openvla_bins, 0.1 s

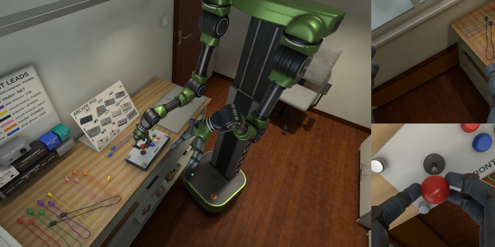R -262 140 1325, -7 69 72, 87 -31 38, 26, tips 0 -21 145, 12 22 146, -12 22 146. L -11 118 850, -64 76 -6, -51 -36 78, 126, tips 0 75 145, 12 -75 147, -12 -74 146. Base. Camera 1184, 7 -69 -72

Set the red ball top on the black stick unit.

127 129 132 128 128 128 22 128 128 128 128 128 128 128 128 128 128 128 128 128 128 128 255 128 128 128 128 128 128 128 128 128 128 128 128
